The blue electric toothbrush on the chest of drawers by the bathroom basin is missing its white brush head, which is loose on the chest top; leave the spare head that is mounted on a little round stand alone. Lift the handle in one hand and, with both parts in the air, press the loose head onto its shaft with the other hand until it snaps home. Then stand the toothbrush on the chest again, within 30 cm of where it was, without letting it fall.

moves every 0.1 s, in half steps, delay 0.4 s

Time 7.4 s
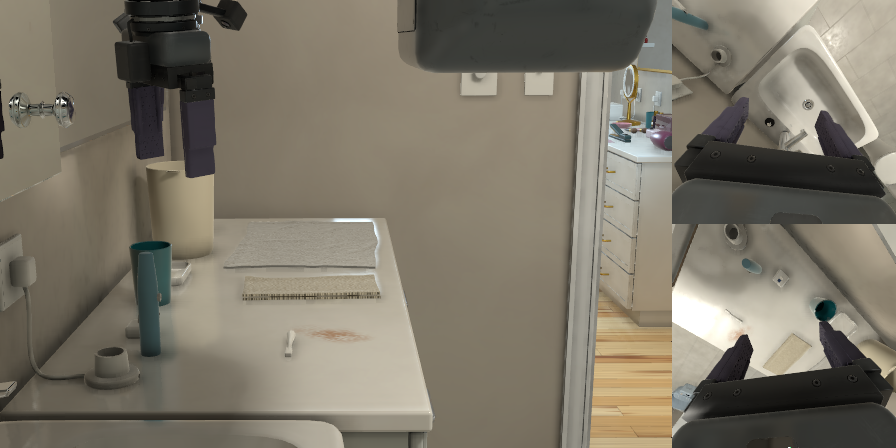C512 R439532579493600498424496564094e512435591 L458531466501600510561507421094e447437390

hold
B499497500
B495489500
B490477500
B485466500
B482457500
B479450499
B477445499
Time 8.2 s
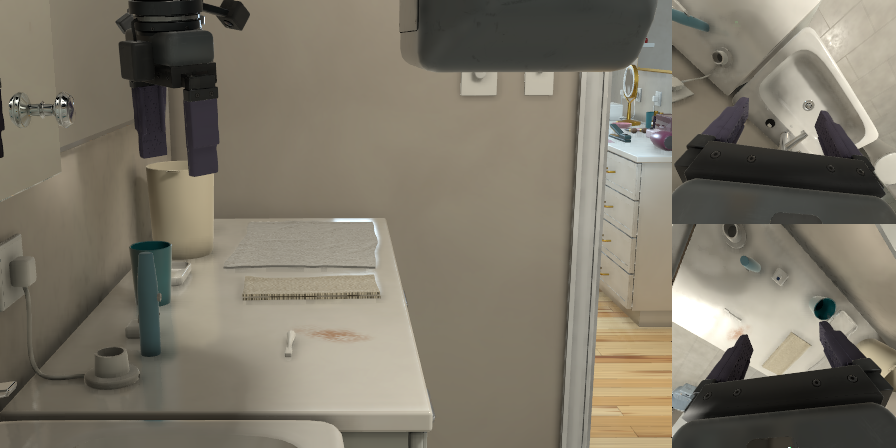C512 R441532583493600498423496564094e514435596 L460531470501600510561507421094e449437395

B475442500
B474441500
B475443500
B478447500
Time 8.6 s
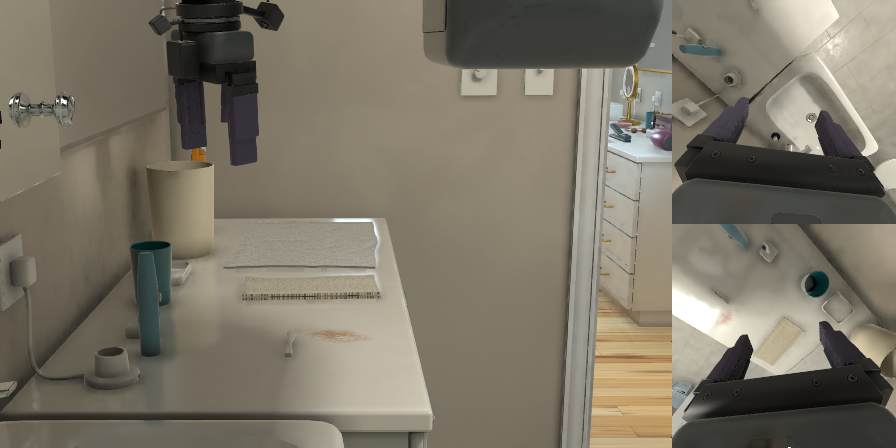C512 R451532605493600498424496564094e524435617 L470531492501600510561507421094e458437416

B480453499
B483461499
B487471500
B492481500
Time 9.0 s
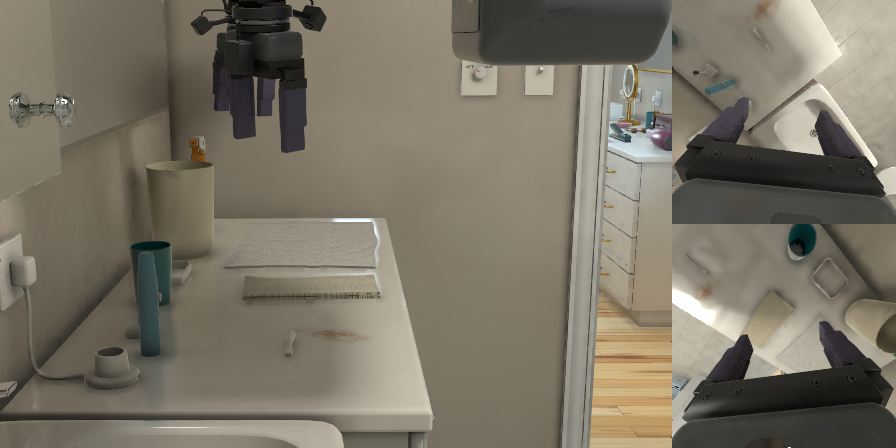C512 R462531630493600498424496564094e535435642 L481531517501600510561507421094e470437441

hold
hold
hold
hold
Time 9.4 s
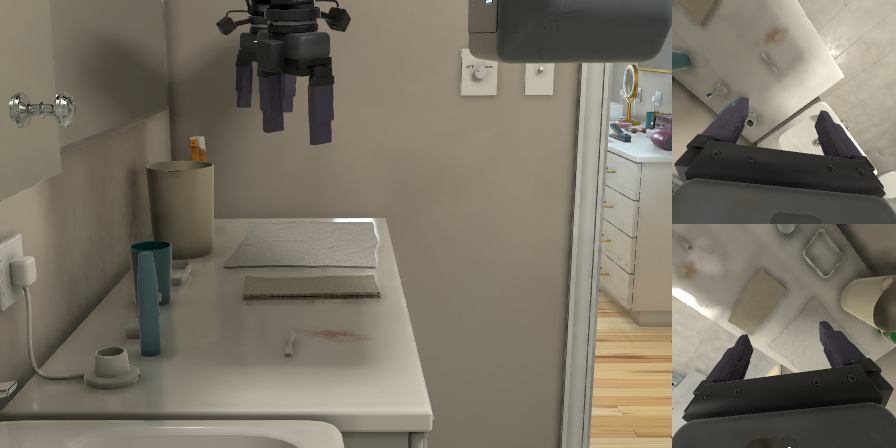C512 R469531644493600498424496565094e542435656 L488531531501600510561507421094e476437455

hold
hold
R494526489493504508471 L501518509507494494460
R486552475484508517500 L501536520515488491460
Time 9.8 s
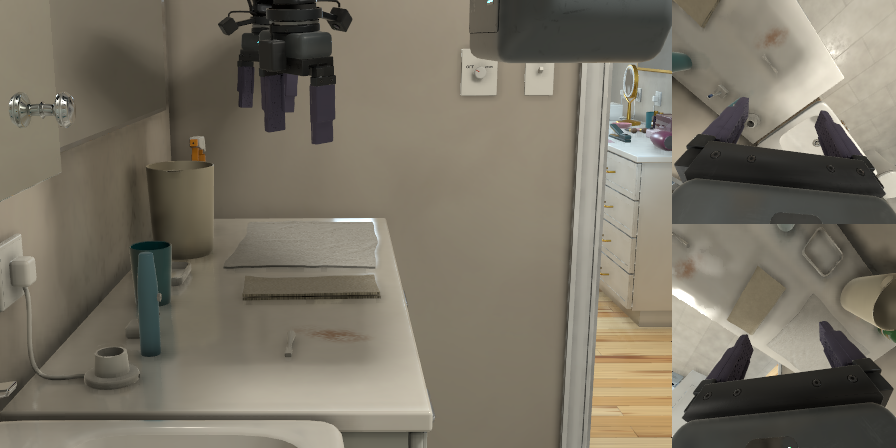C512 R469532644493600498424496565094e542435656 L487531531501600510561507421094e476437455

R482570460480510522500 L503548525521484487460
R475576449479512526500 L499552528523482486500
R473578435476512527500 L497554529523482486500
R470572425477510525500 L498554527523480486461
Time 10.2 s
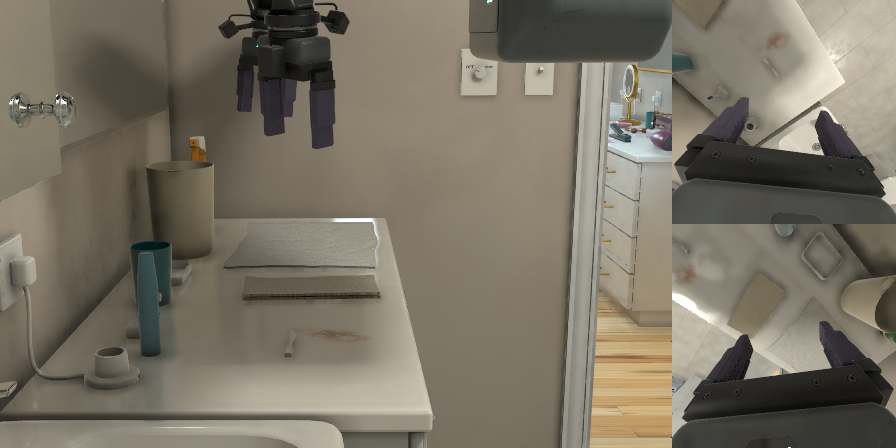C512 R467537641487599493426495567094e544442659 L488535533504599515565508424094e474442453

R469562423480508522500e526634506 L496552524521480487500
R469556423482506518500e519640495 L494550521520480489500
R468548415482506518500e511620485 L494552521520480489500
R467544411482506518500e505608476 L492554520521478487500
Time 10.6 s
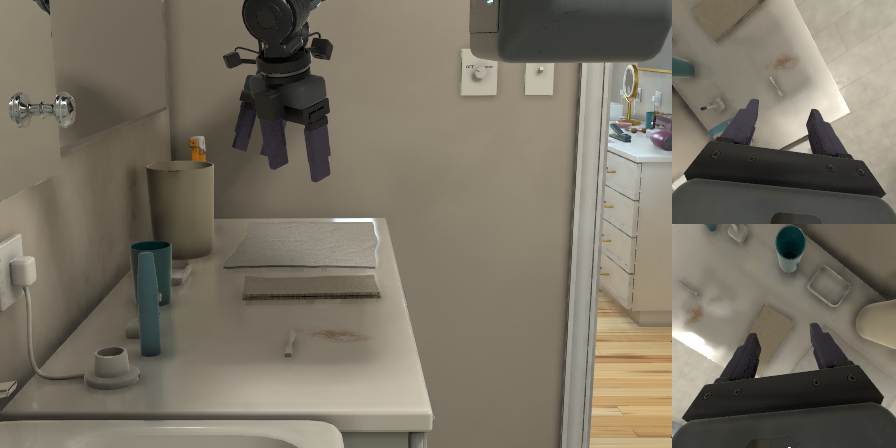C512 R462553628468592479433494574065e550463664 L487547539512594532576512436054e471457447

R469540405482504517500 L492558519521478487500
R469536401482504517500 L491562516521476487500
R472530400482504517500 L489562515520474489500
R474526399485502515500 L491564511520476489500
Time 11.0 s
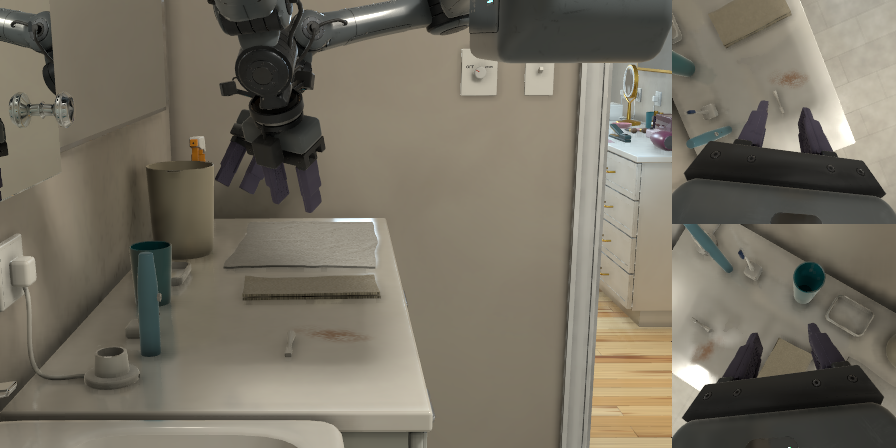C512 R455564610455583468437495578065e553491661 L486559544515587548586512451044e472473441

R475520397486502514500 L490566509520474489500
R478516396486502514500 L493568506518474488500
R483514400486500514500 L494566504517476490500
R487510406488500513500e499564444 L495562502515478491500
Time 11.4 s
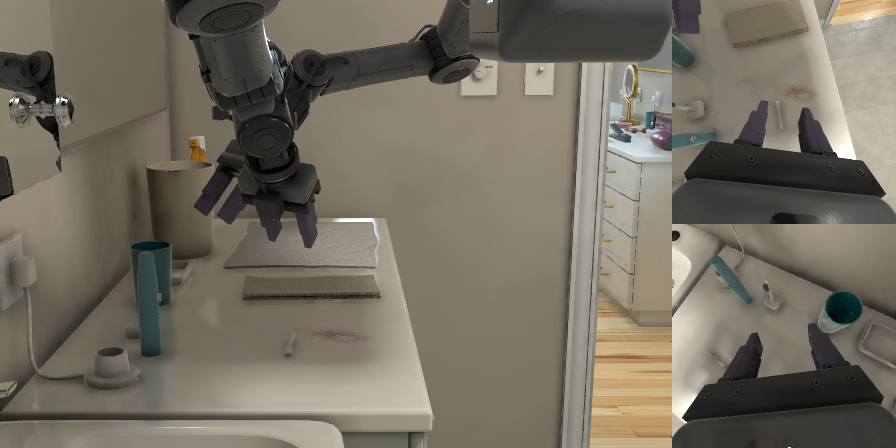C512 R448571588444573460439498580065e552512652 L484572547513577562595509469044e476489435

R490508418491500511500 L494554500512480492500
R493506432492500510500 L496544498509482493500
R495502459 L497530501506488496500
R498500480497500503500 L499516502503494497500
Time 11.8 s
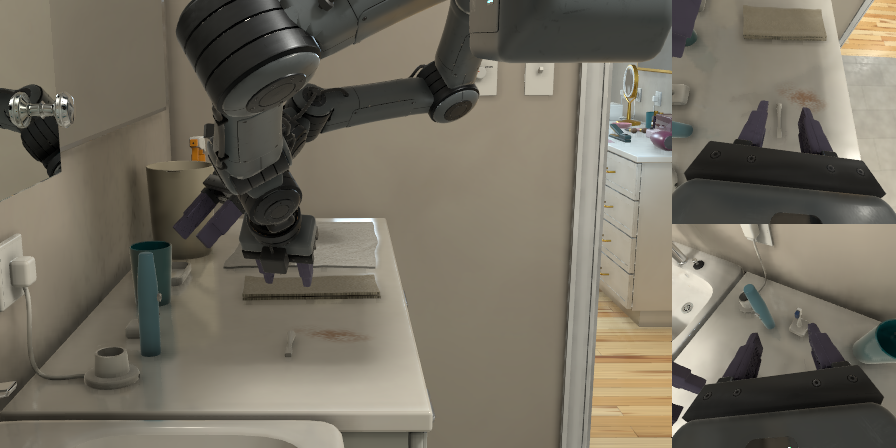C512 R443574566437563453440500580065e550527640 L483587548507568573599504487044e483505431

R499500493 L499506502503498499500
hold
hold
hold
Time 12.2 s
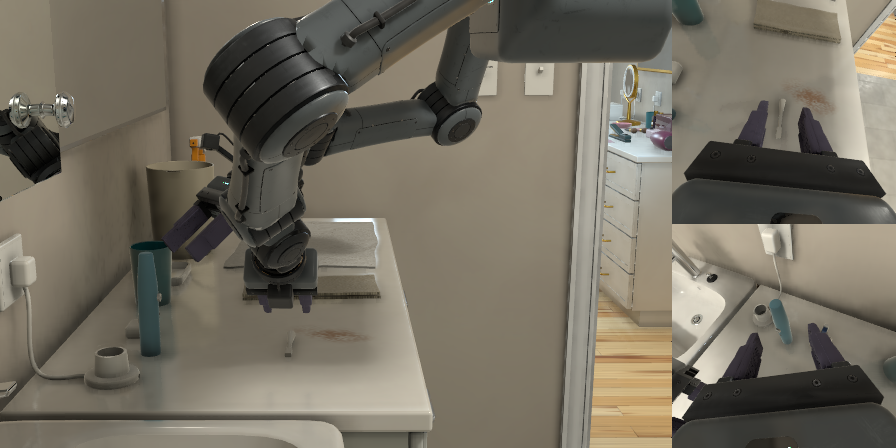C512 R442575555435558451440500580065e550533634 L482594548502565576600500497044e487511430

hold
R486512486 L500512511500498500500
R472524473502498501500 L499526523
R466530467 L501532529
R465530469 L501532529
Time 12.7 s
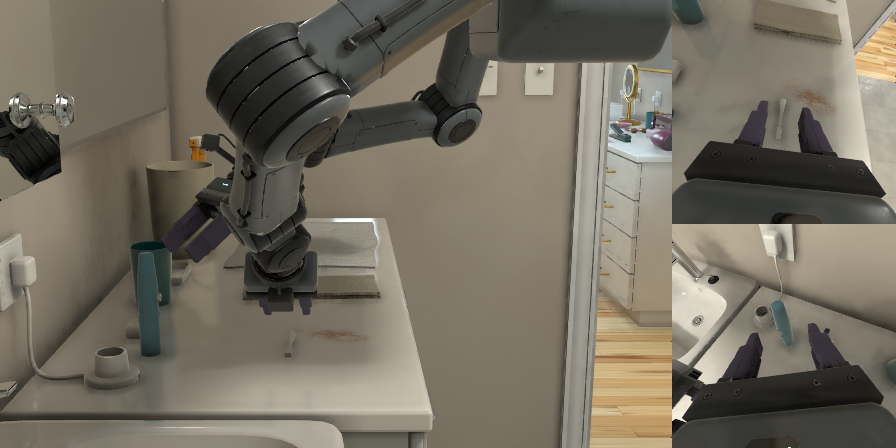C512 R442575555435557451440500580065e550533634 L482594548502564577600500497044e487512430

R470528473 L502532522
R472524478 L501530518500498500500
R479520483 L501526513
R484514487 L501522509
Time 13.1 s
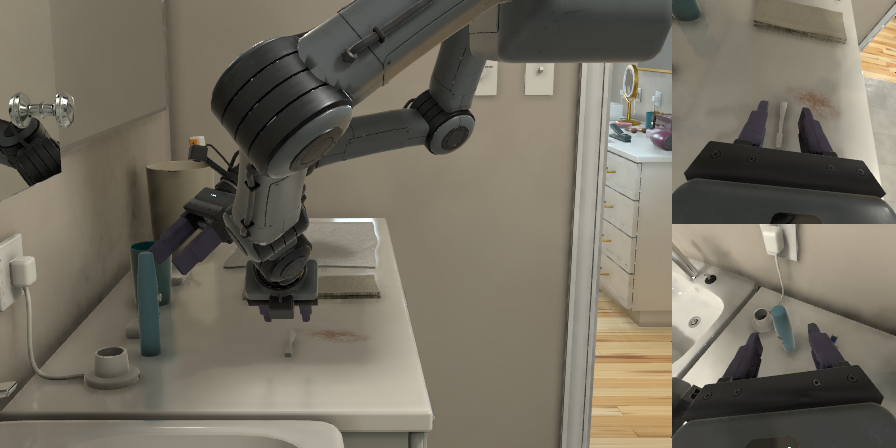C512 R436580550435557451439500579065e544537626 L482600553502564577600500498044e488516436

R490510492 L500516504
R493506495 L500508504
L499504502
hold
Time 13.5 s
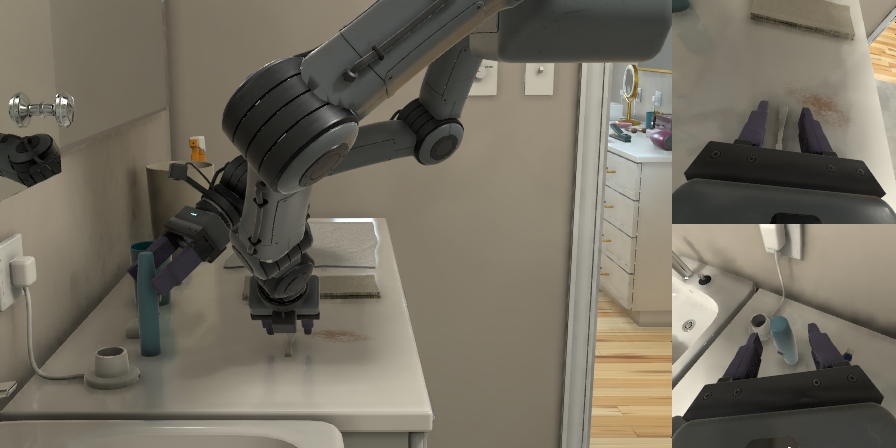C512 R430585545435557450439500579065e539540621 L482606557501564577600500499044e489520441

hold
R500500500500500500460 L500500500500500500460
R500500500500500500460 L498500499500500500460
R500500500500500500460 L500500500500500500460
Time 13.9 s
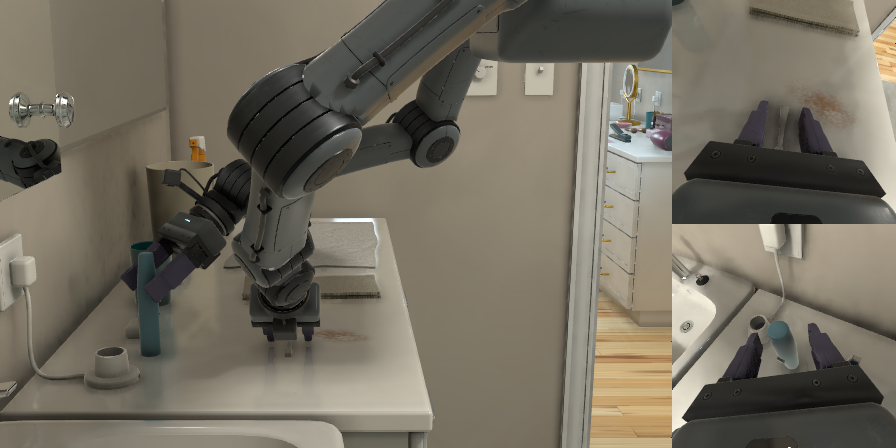C512 R429586544435557451439500579065e539540620 L482608558501564577600500499044e490520442

L500500500
R500500500500500500460
R500500500500500500460 L500500500500500500469
R500500500500500500468
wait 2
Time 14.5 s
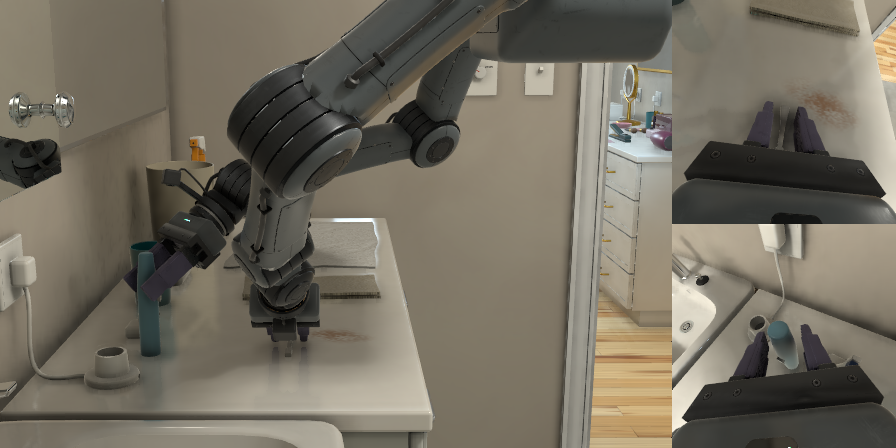C512 R429587544435557450439500579032e539540620 L482608558501564577600500499017e490520442

hold
R500498500 L499496497498498499500
R501486503 L499472487494494493500
R503472503502500501500 L497448471491490485500e481462466
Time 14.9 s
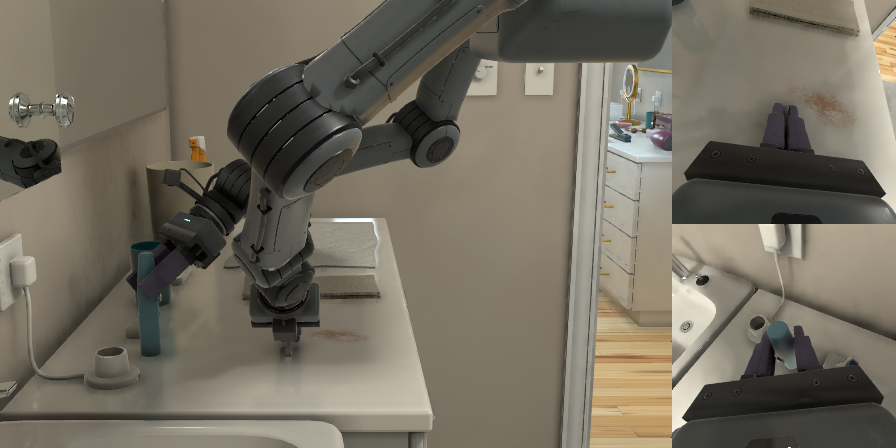C512 R429586544435557450439500579029e539540620 L482608558501564577600500499008e490520442

R507464503506500502500e509496510 L491440453489486478500e480452453
R513462501507500505500 L488442439486482475500
R520464498510500506500 L488446428485482472500
R526468495514502508500 L485450425485482472500
R529480492517502507500 L486454423485482472500
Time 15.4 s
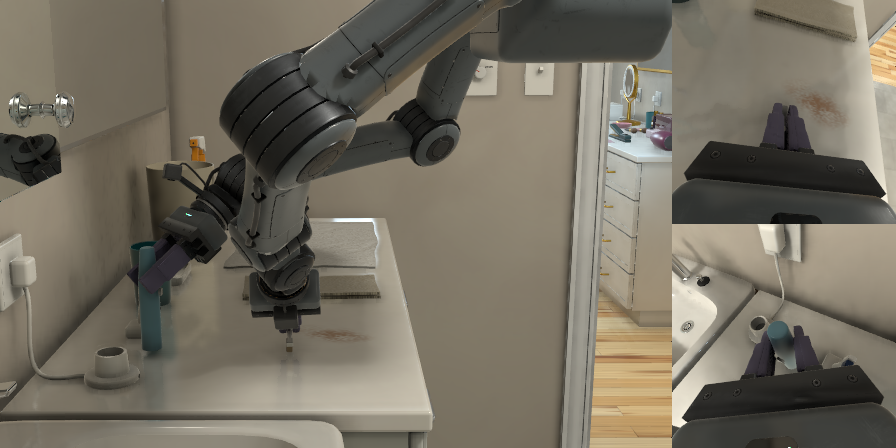C512 R430583545435558451439498580028e539539622 L482600553501568574600493505008e487514435

R529488492517502507500 L486454423485480472500
R527492492516500509500 L486454423485480472500
R528496490516500509500 L486454423485482472500
R528496490516502509500e507498505 L486454427485482472500
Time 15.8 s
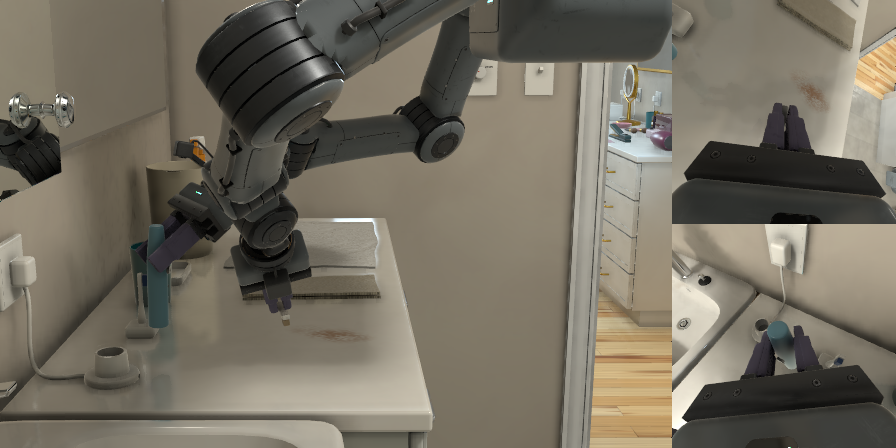C512 R435575544431559457440488579028e542538624 L478589537506575566594474521008e486503422

R527494492516502509500e495492513 L484454437483482472500
R526494494518502509500e486488514 L482456458483482472500
R525494491518502509500e476486512 L480458481485482472500
R527494487514500508500e446470521 L480462502486482475500
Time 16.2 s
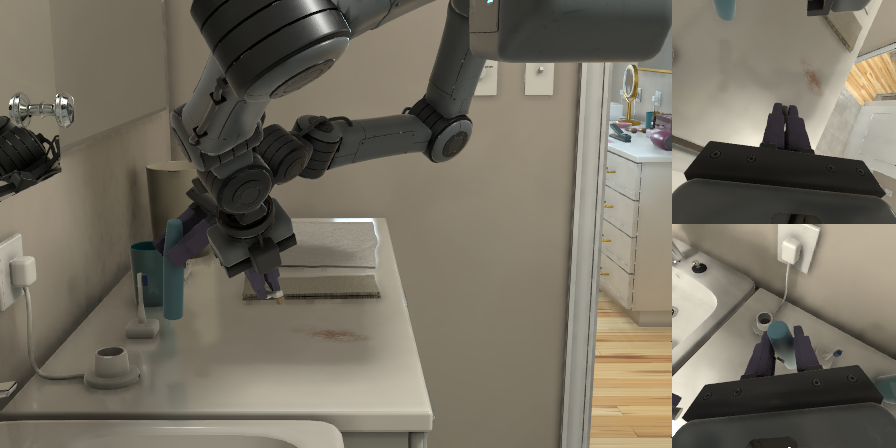C512 R441574542428560465442475577028e545538625 L475578520512580559583460538008e487494412

R523496490513500505500e413450529 L479466515486482475500
R520494489513500505500e392440516 L477464525486482475500
R521496491513502505500e387436501 L476464527486482475500
R522500494513502505500e389438485 L478464528485482474500
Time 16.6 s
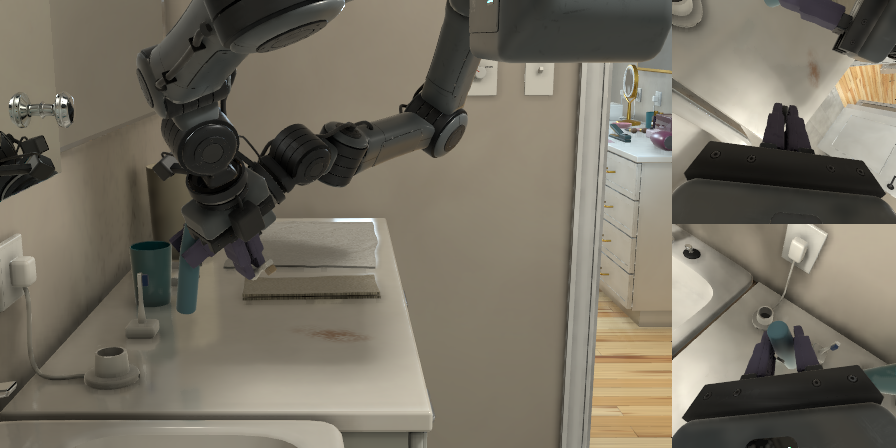C512 R447573539424559473445461574028e538534629 L471569513521583552567449554008e485487413

R520500499511502505500e393438471 L480464528485482474500
R517500496509502504500e401442457 L480464527485482474500
R515498495509500504500e410446446 L484466524486482475500
R512500498507500503500e430456450 L491472522486482475500
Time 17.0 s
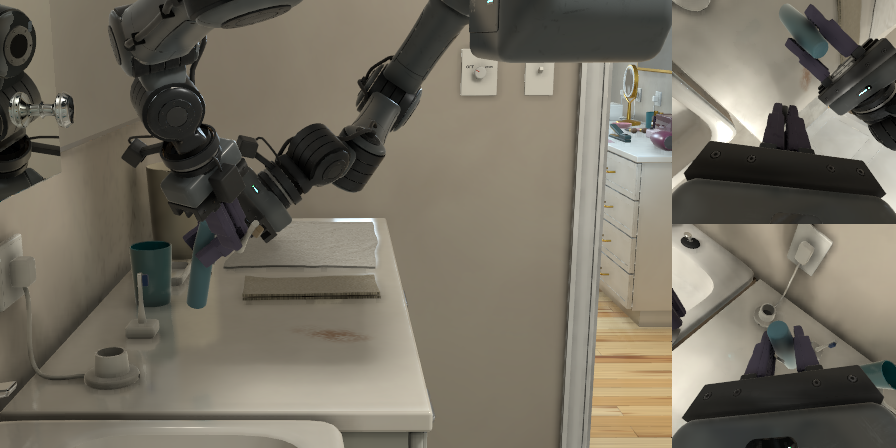C512 R452572538421558480447452570028e515521630 L467561518530583547548445568008e478483423

R505500498506500502500e456472460 L497480518488484476500
R503500497e473482472 L501490518490486481500
Re483486484 L500500515491490485500e492492529
L499508513495494491500e494486521
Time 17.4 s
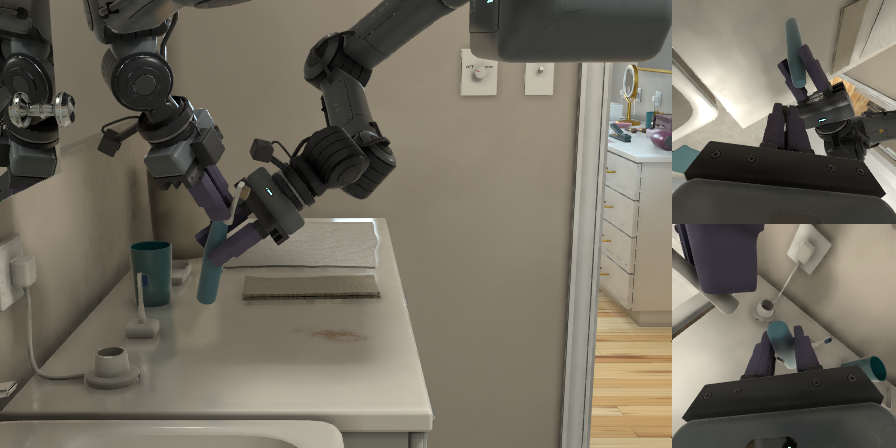C512 R455571537419556484449445567028e496509621 L463553524540581542527446579008e474480434

L497508507e493488512
L499506502
L499502502
hold
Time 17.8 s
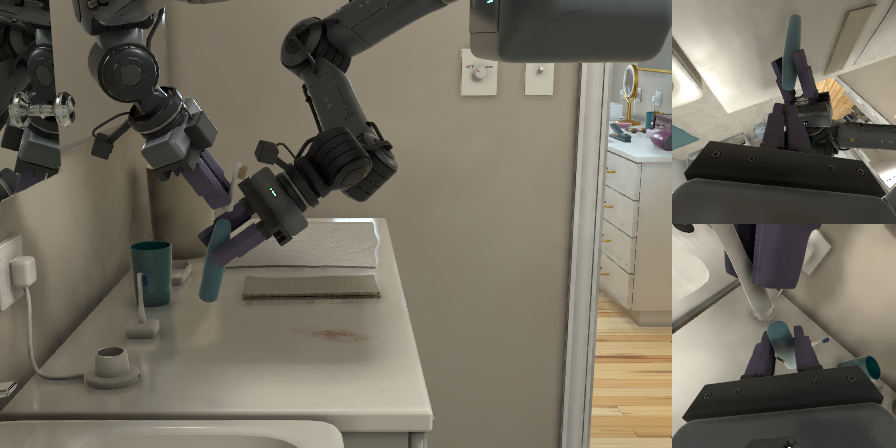C512 R456571537418556485450444566028e492506618 L463552527547579540512449585008e472478440

hold
hold
hold
hold
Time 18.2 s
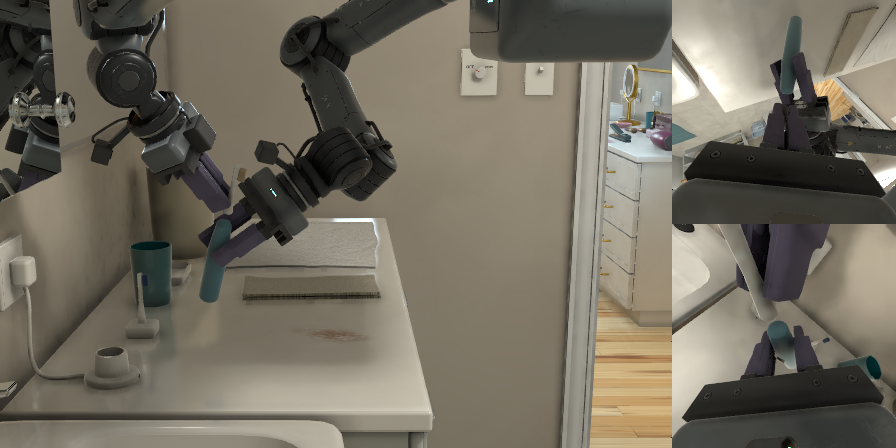C512 R456571537419556485449444566028e492506618 L463553528547579540512449585008e472478441

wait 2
L497506503499498502500
L495512507
L495516511501498503500
L494516510500498504500
L495514507
L497512507
L497510507
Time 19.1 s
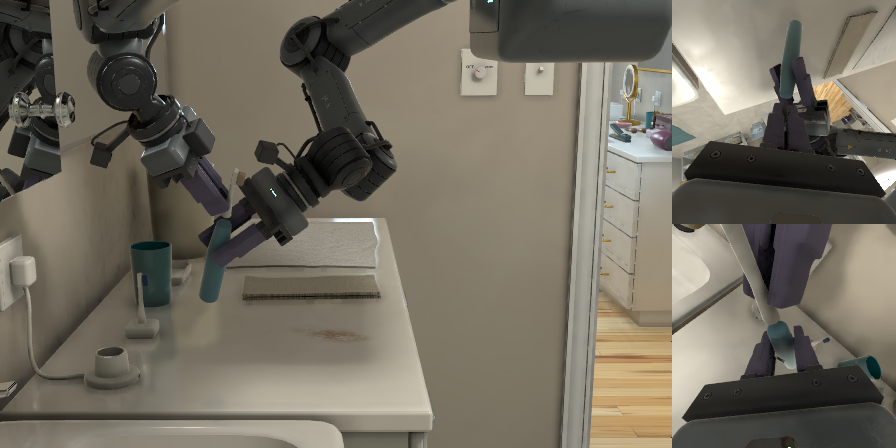C512 R456571537419556485449444566028e492506618 L462555529545579541511449585008e472479442

L495510507
R499498497 L495512507
L494514509
L496516509
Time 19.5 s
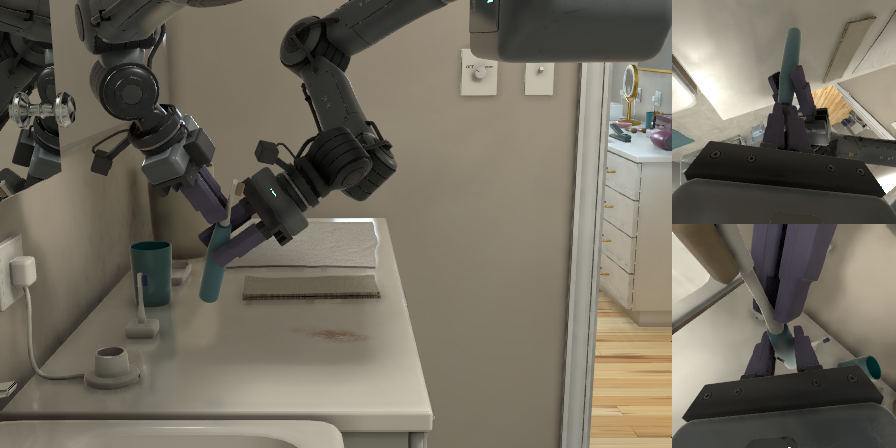C512 R456572537419556485449444566028e492506618 L461558531544580541511450586008e472480443

L495518511
hold
hold
hold
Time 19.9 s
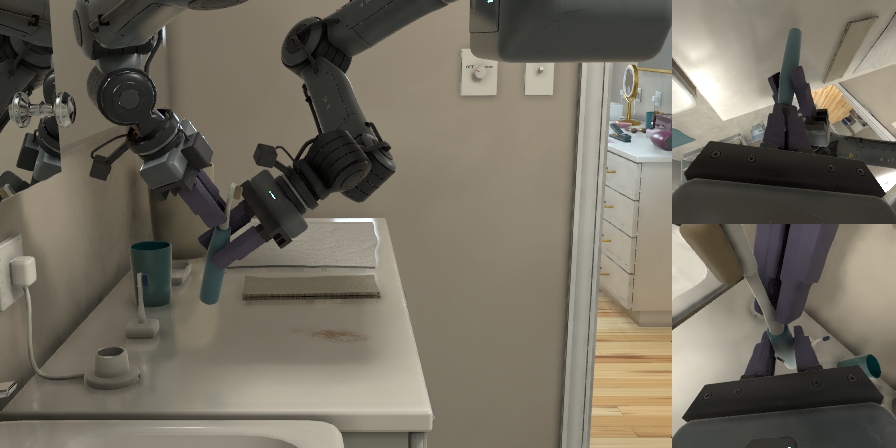C512 R456573538419557486450444565028e493506618 L461559532545579541511449586008e472481446

L498502499
L500492494
L501492492
L502494496
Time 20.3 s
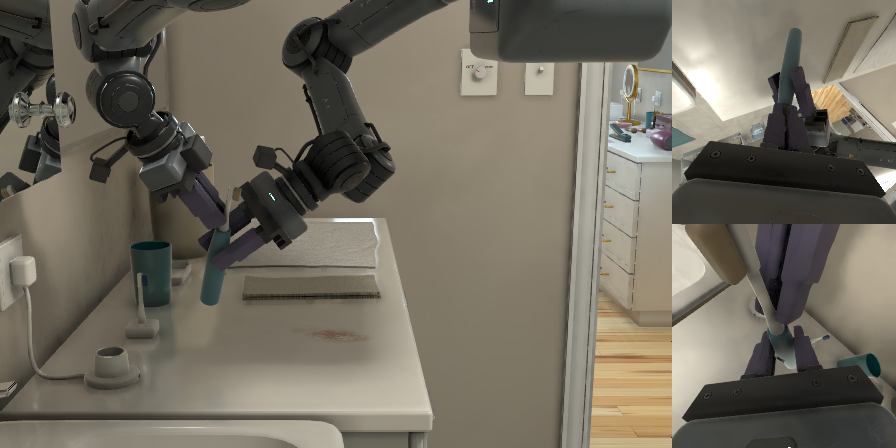C512 R456573539419557487450444565028e493506619 L460559532546579541511449586008e472481447

L501496498
hold
hold
hold
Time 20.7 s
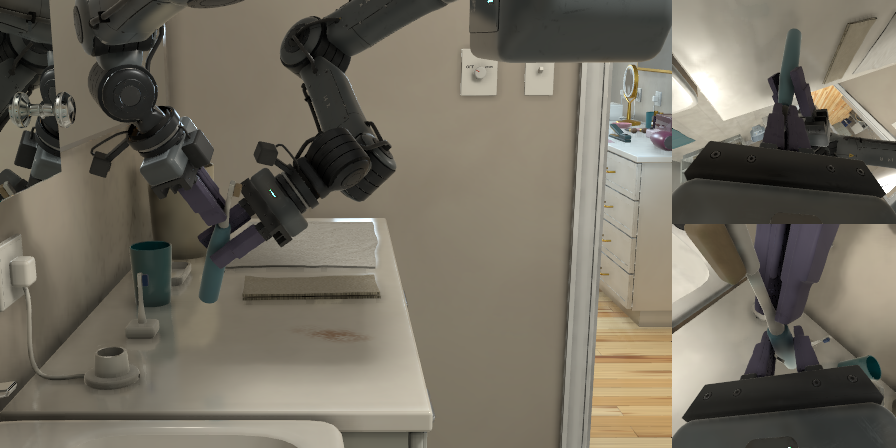C512 R456571537419556485449444566028e492506618 L461558531544580541511450586008e472480443

hold
L500500500500500500526
hold
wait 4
L489488491502502505500
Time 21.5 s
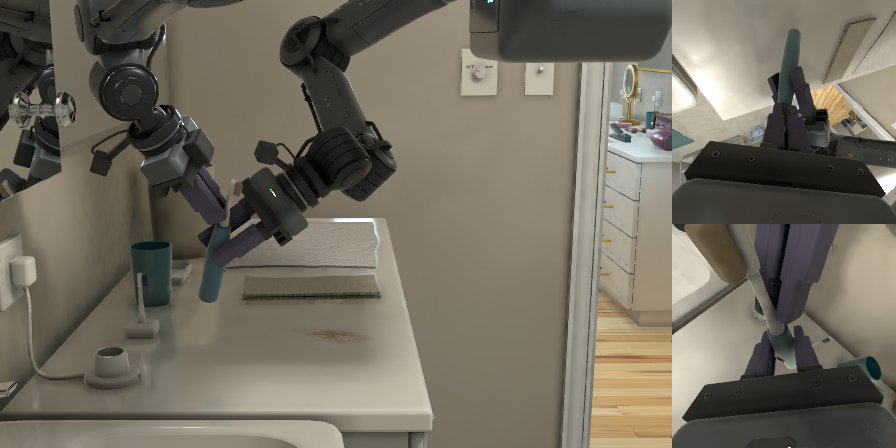C512 R456571537418556485449444566028e492506618 L461558531544580541511450586012e472480443

L471472475504504512500
L465466460504506521500
L474472453506508528500
L490484451506510533500
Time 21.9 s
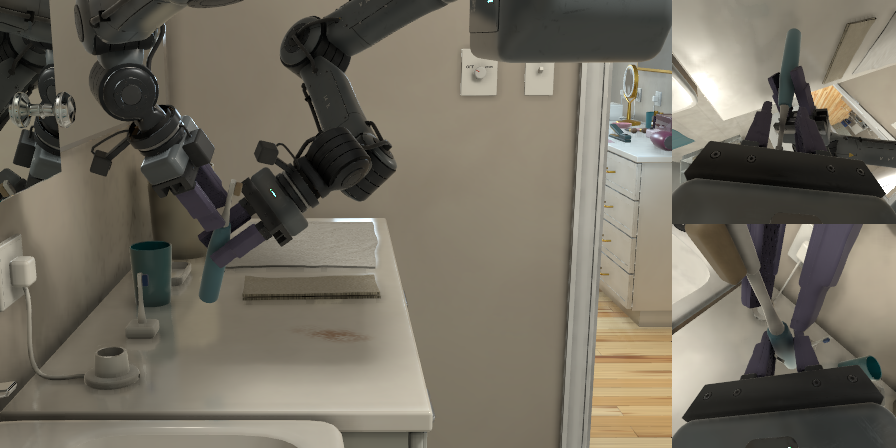C512 R456571537419556485449444566028e492506618 L461557531544580541512450586034e472479442

L506496453505510535500
R493500501496500498500 L514502456507510535500
R481502503489500495500 L516504457508510533500
R470502509481500492500 L516504461506510533500
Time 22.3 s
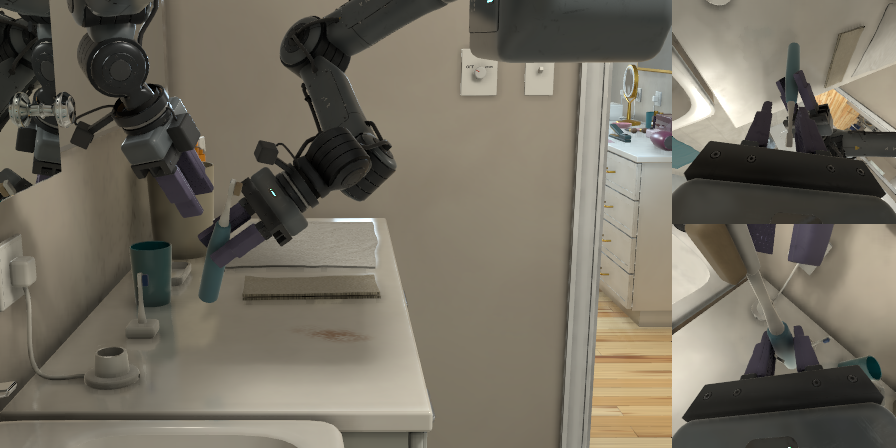C512 R456571537419556485449444566028e492506618 L454551522531585543525449582034e475474430

R462504515477498488500 L516502461506510533500
R458506518472496484500 L514502460507510531500
R454506518468496483500 L515502459507510531500
R449504520468498483500 L515502459506510533500e554504436
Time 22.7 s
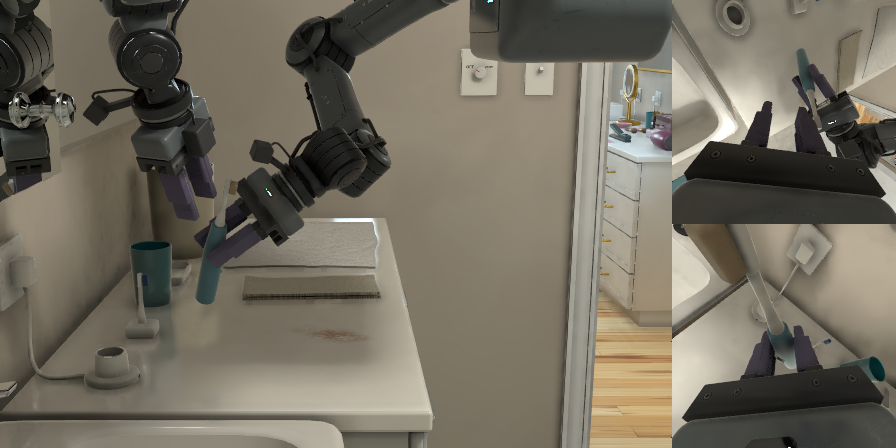C512 R452572538420557481448451570028e498506627 L458551511509588546547456577034e482474413

R449504520468498483500 L515502459506510533500e558500437
R449508518467498485500 L517502459508510533500
R451518515469498485500 L517500459507510535500
R459532509477498488500 L517500457507510535500
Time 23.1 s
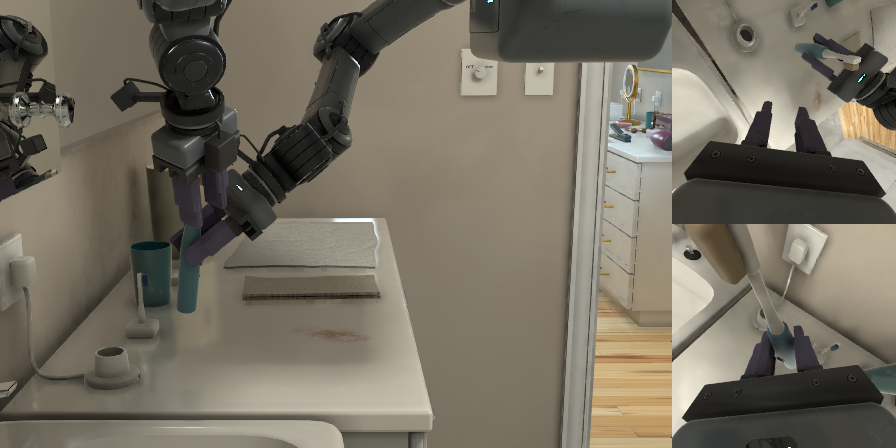C512 R443573541426559468443470577028e507503638 L460552503493586550560464571034e493475399

R473544502487498495500 L517500459508510533500
R488550497496500498500 L517500459507510531500
R495540496 L515500463506508528500
R498524499 L513498469506506526500
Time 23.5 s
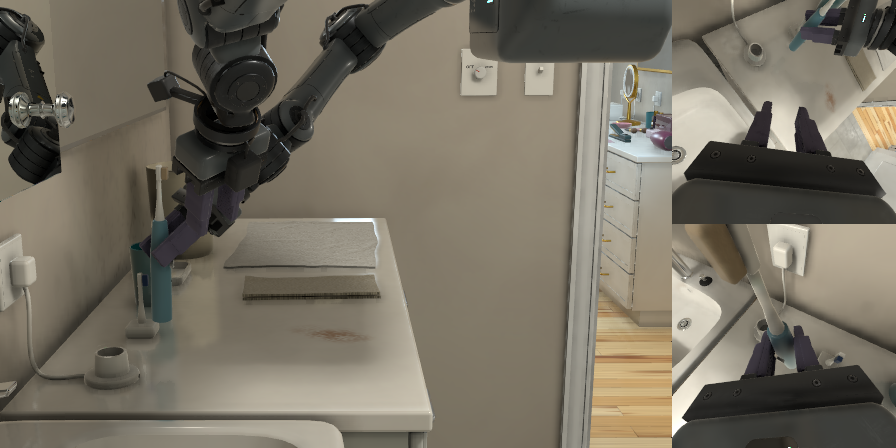C512 R432576545434558453440496580028e508502639 L464552494475579556573478564034e508477386

R500514500 L511500474504506521500
R500508500 L508500481502506516500
L503498493
L501500498501500503500
